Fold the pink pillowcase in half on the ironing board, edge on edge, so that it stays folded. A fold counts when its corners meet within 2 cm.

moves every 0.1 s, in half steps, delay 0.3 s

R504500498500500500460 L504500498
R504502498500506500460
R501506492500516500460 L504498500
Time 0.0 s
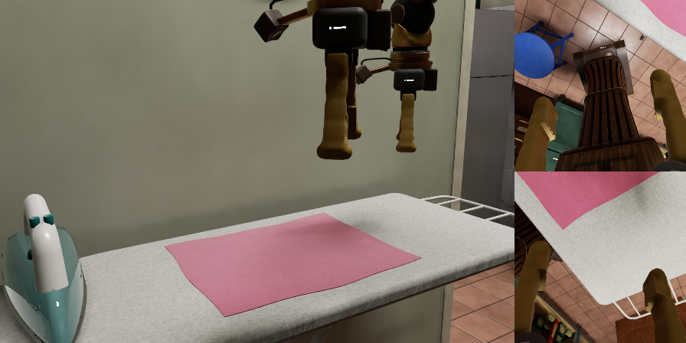C513 R562540453500600499528501596100e595431407 L519524367500600500527500596100e528462291

R499512486500530500462
R495516482500540500500
R495518480500544500500
R494520478500546500500
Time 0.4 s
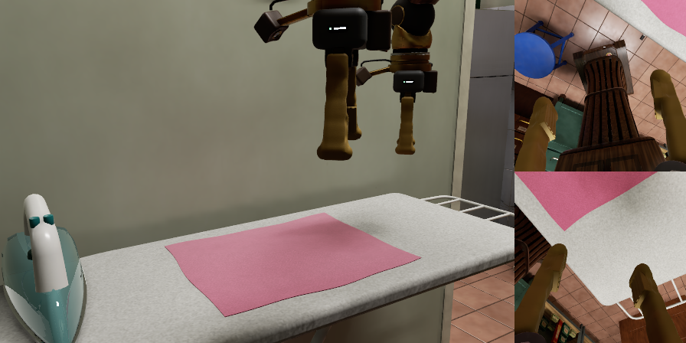C513 R561542452500600499535501594050e594431406 L519524367500600500528500596100e528462291

R496520478500548500500
R494520478500548500500
R494520478500548500500
R494522478500546500500
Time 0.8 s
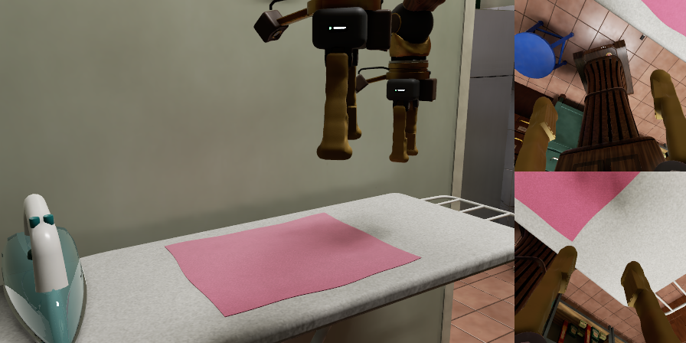C513 R560545449500600499557501582050e589433403 L519524367500600500528500596100e528462291

R494522478500548500500
R494522478500548500500
R494524478500548500500
R494526478500548500500
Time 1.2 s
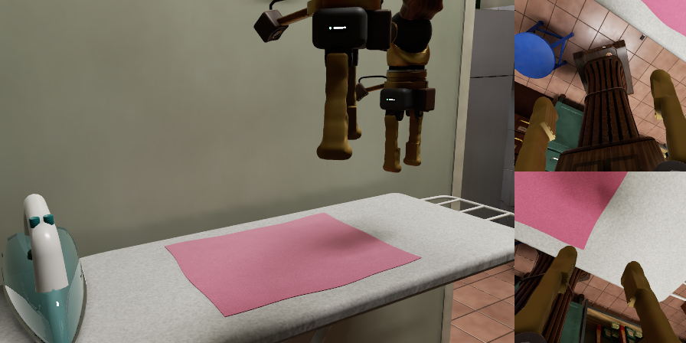C513 R558549445500600499577500564050e584435400 L519524367500600500528500596100e528462291

R496528478500548500500
R496528478500548500500
R496532478500546500500e442546480
R494538478502546500500
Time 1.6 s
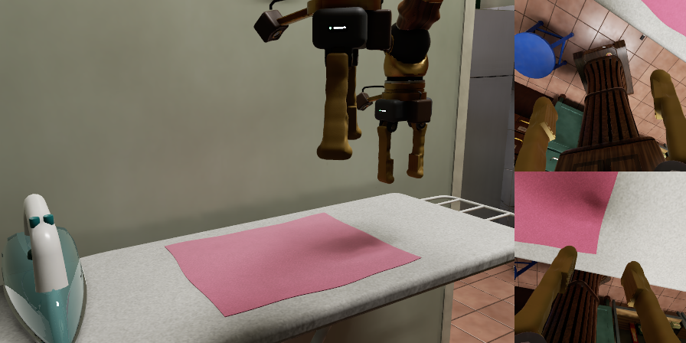C513 R557553442500600499592500540050e579438397 L519524367500600500528500596100e528462291

R494544478502546500500
R494548478500548502500
R496552478500548502500
R496556478500548502500
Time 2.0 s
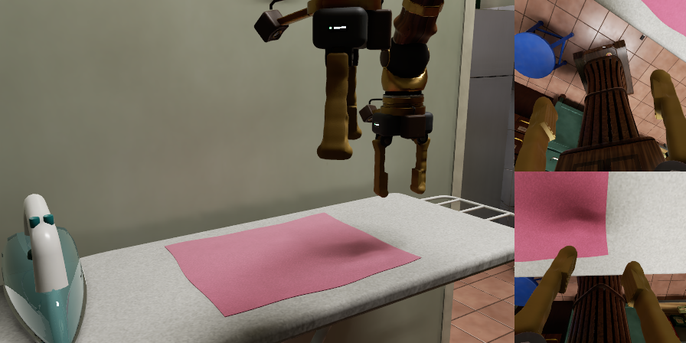C513 R555559438501600500599499515050e573442395 L519524367500600500528500596100e528462291

R497554480500542500500
R497546484500536500500
R499532488500524500500
R502516494500514502500
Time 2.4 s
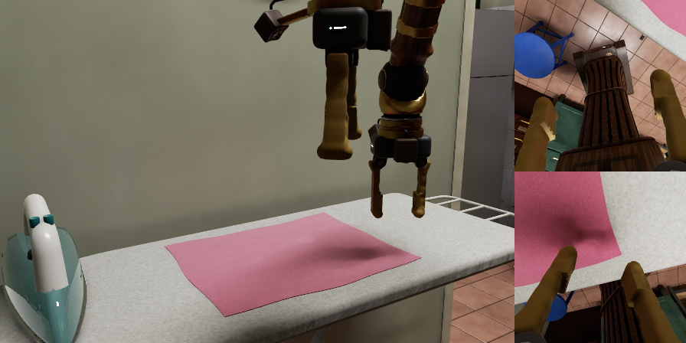C513 R554568435500600500599500488050e568447396 L519524367500600500528500596100e528462291

hold
hold
hold
hold
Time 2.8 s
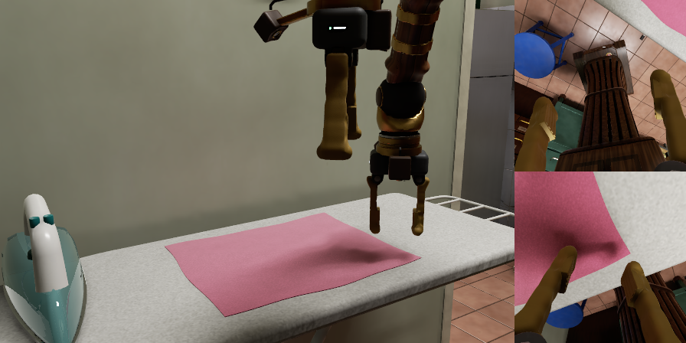C513 R553572433500600500597500477050e566450397 L519524367500600500528500596100e528462291

hold
R506498502
hold
hold
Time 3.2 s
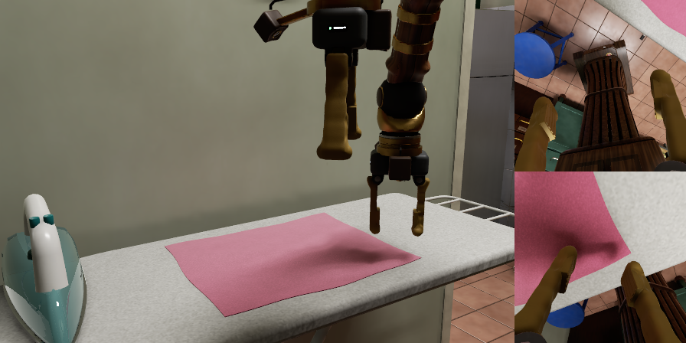C513 R553572433500600500597500477050e566450397 L519524367500600500528500596100e528462291

hold
R504504500
R504526504
R504548506
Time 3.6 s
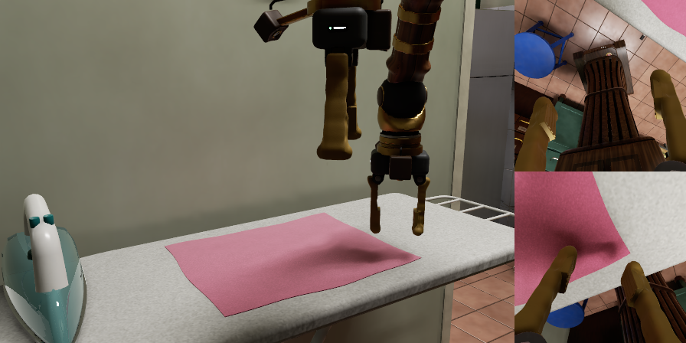C513 R553572434500600500597500477050e567450397 L519524367500600500528500596100e528462291

R505556508
R504548506
R506534502
R506524500
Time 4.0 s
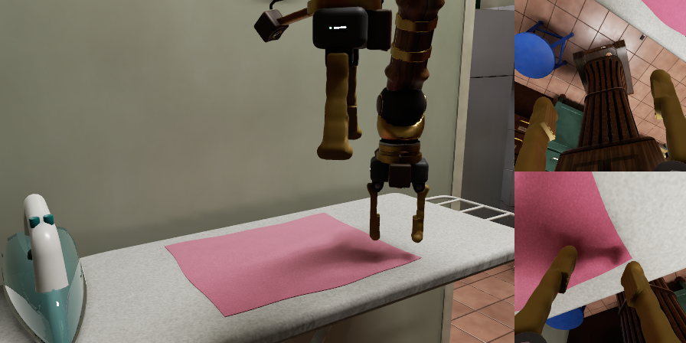C513 R553578434500600500597500478050e565453402 L519524367500600500528500596100e528462291

R506518500
R504516500
hold
hold
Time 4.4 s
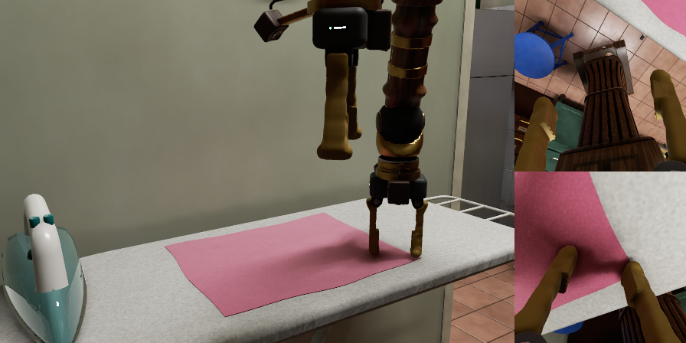C513 R553582435500600500597500478050e565456406 L519524367500600500528500596100e528462291

hold
R498512502500500500490
R492510503500500500490
R490510503500500500490
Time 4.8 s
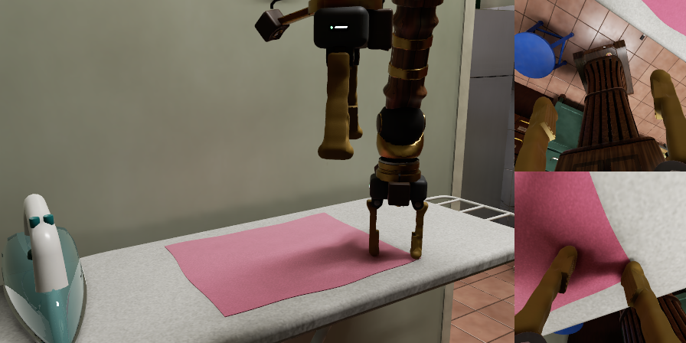C513 R553583435500600500597500478050e565456406 L519524367500600500528500596100e528462291

R496510502500500500490
R498510500500500500490
R504510500500500500492
hold
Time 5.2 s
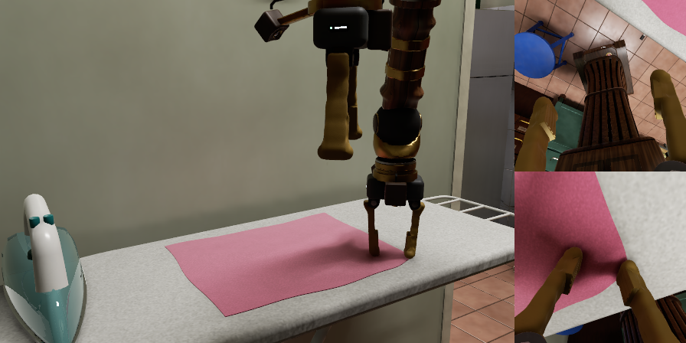C513 R552583435500600500597500478033e564457405 L519524367500600500528500596100e528462291

hold
hold
hold
R500510502500502500490
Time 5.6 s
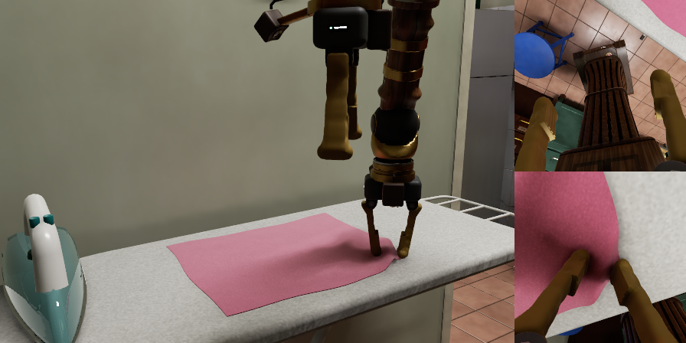C513 R551583435500600501598500478025e563457405 L519524367500600500528500596100e528462291

R494512502500502500490
R492510503500502500492
R494510502500500500492e468540474
R498510502500500500494e472538478
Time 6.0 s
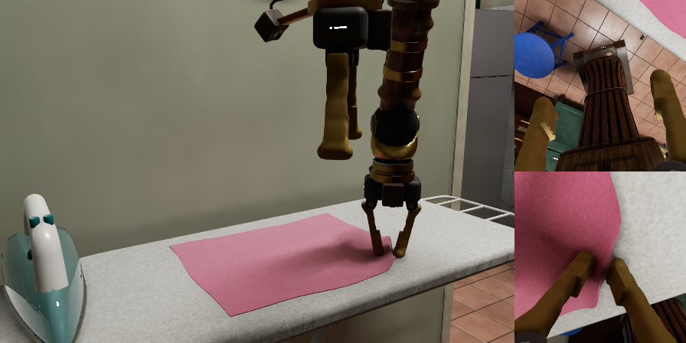C513 R551583435500600500597500477015e563458404 L519524367500600500528500596100e528462291

Re475534482
hold
hold
hold
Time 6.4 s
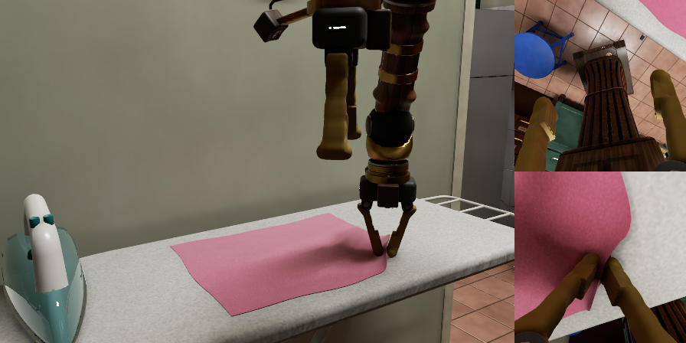C513 R550583435500600500597500478003e562459403 L519524367500600500528500596100e528462291

hold
hold
hold
Re484526497
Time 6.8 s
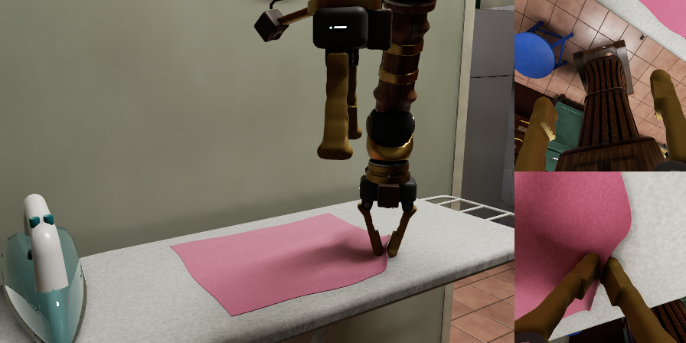C513 R550583435500600501597500478003e562459403 L519524367500600500528500596100e528462291

Re495518520
Re505514536
Re509512543
Re509516541
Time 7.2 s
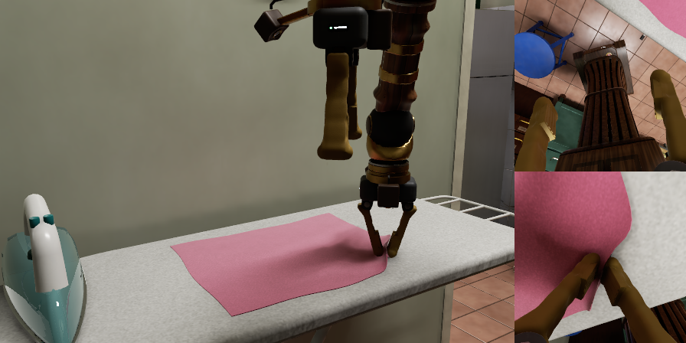C513 R550583435500600501598500478003e563458405 L519524367500600500528500596100e528462291

R504506500e507518538
Re502520532
Re500522530
Re500522528
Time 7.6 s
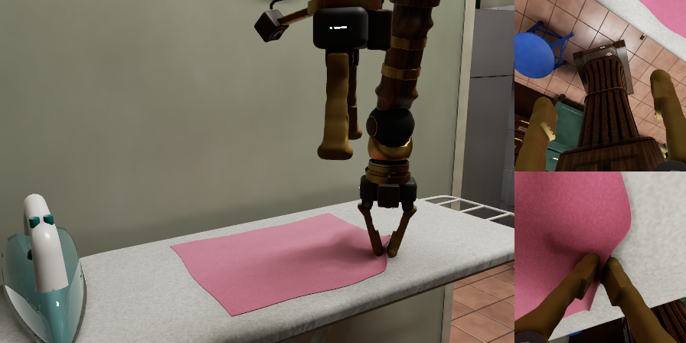C513 R550583435500600501597500478003e568456413 L519524367500600500528500596100e528462291

Re500524528
Re500524528
Re502524530
Re502526530
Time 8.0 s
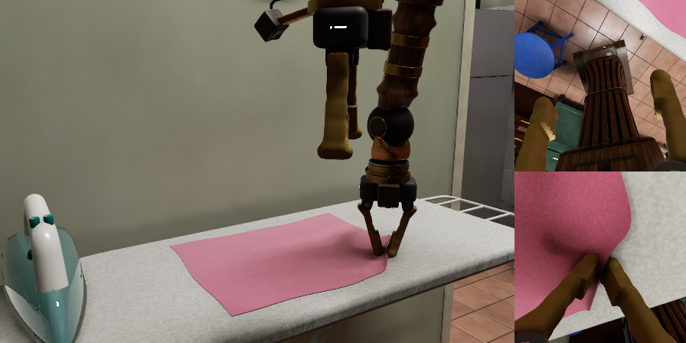C513 R550583435500600500597500478003e572455419 L519524367500600500528500596100e528462291

Re504526534
Re507526536
R498490502
R490468505502498500500
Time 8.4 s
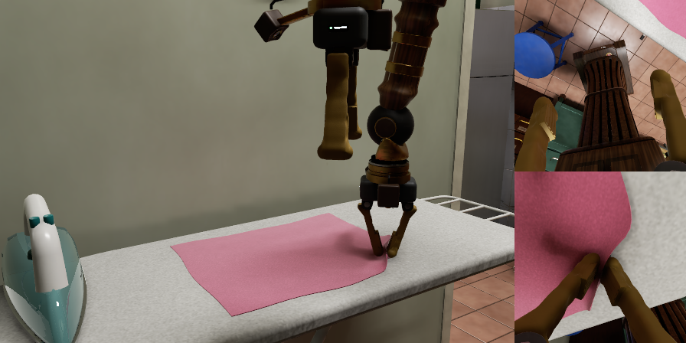C513 R550583435500600500597500478003e575456423 L519524367500600500528500596100e528462291

R465456509508494499500
R437452511516490499500
R413464514524486498500e444520446
R399478515528482496500
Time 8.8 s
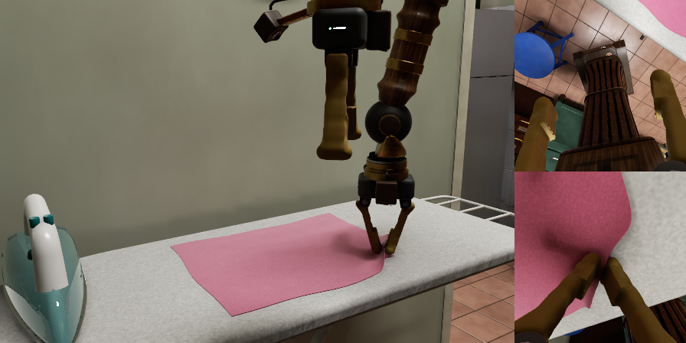C513 R548580436500600501598500478002e578454425 L518524367500600500528500596100e528462291

R395490518530480496500
R393494514530480498500
R393500512532482498500
R392504510534484500500
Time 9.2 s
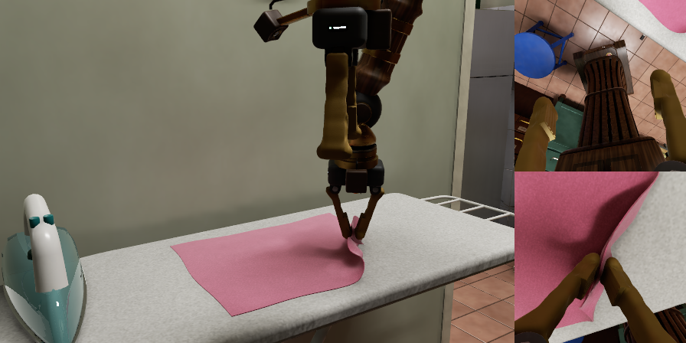C513 R530576440502599517599500489002e570454415 L519524367500600500528500596100e528462291

R394510504538488499500
R398516497540494499500e429614427
R411516488542502499500e437620426
R429512483544508499500e447622430
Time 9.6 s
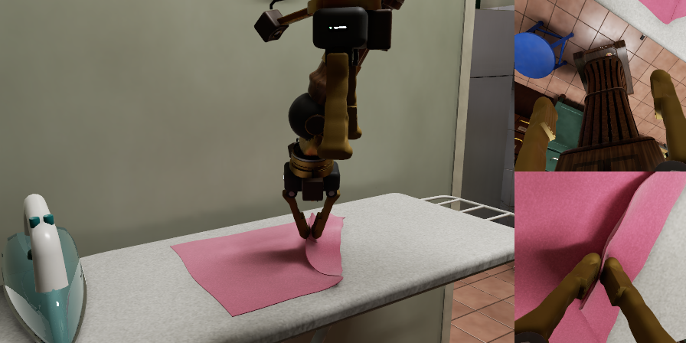C513 R514576442502594533600500496002e559463402 L519524367500600500528500596100e528462291

R442506472538500501500
R447502458528484502500
R455498453516468501500
R463498455504458500500
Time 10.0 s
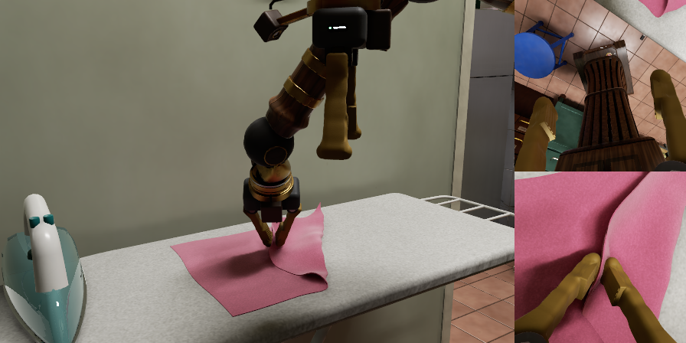C513 R500579440504585553600499494002e551476388 L518524367500600500528500596100e528462291

R469498460494454498500
R475498464488454499500
R479500463488454497500
R481500463486452497500
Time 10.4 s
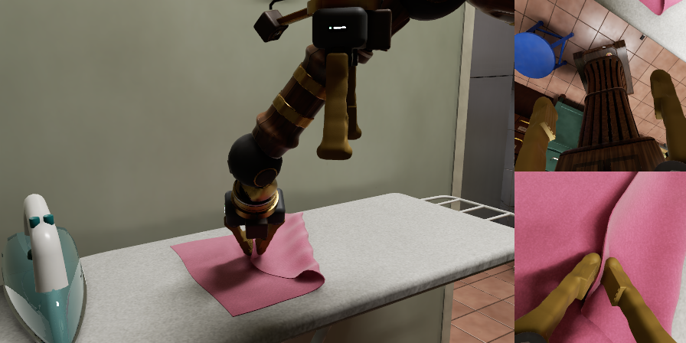C513 R493579433493582557599498514002e550478381 L519524367500600500528500596100e528462291

R483498463488452495500
R487498463486452495500
R489498463487454493500
R491500463487454491500
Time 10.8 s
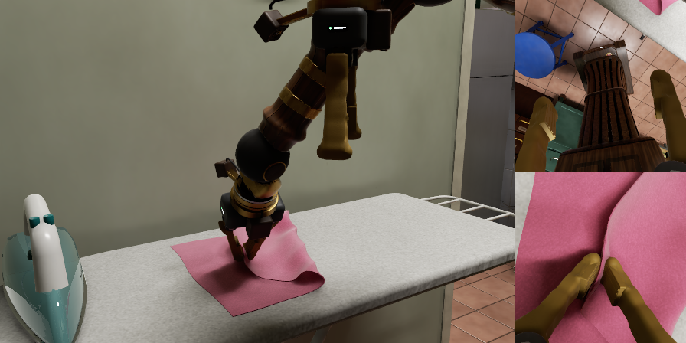C513 R489579428481586548592498539002e551474384 L519524367500600500528500596100e528462291

R493500460487454491500
R495500460487454489500
R499498460487454489500
R503498460487454487500
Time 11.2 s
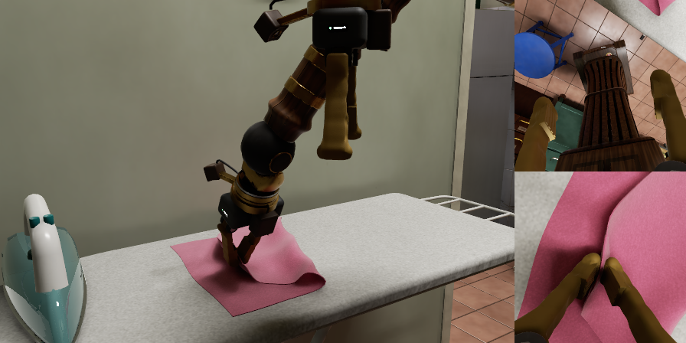C513 R486579422475590536579498562002e553471390 L519524367500600500528500596100e528462291

R507498461487454485500
R511498461487456483500
R517500461486458479500
R523498460486460477500
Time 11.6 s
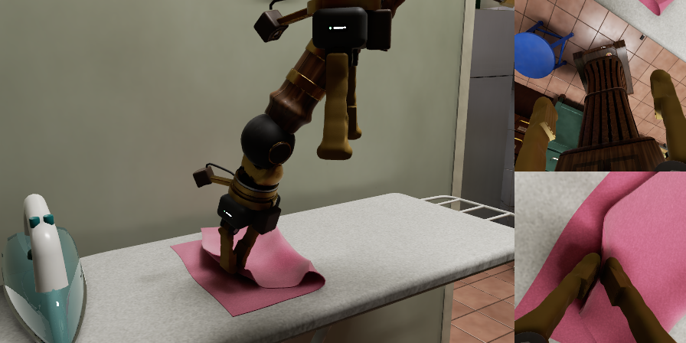C513 R486579416474594522560498580002e555470400 L519524367500600500528500596100e528462291

R529498462486460475500
R535498461486462473500
R534500465488468475500
R530500472490474479500
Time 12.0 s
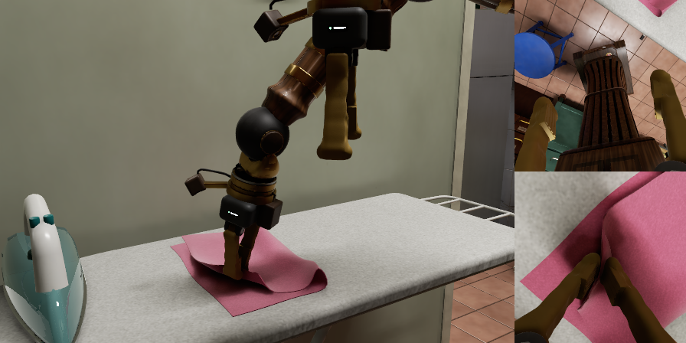C513 R488580410482598510540498592002e557472409 L519524367500600500528500596100e528462291

R523500480495482486500
R513498489497490492500
hold
hold
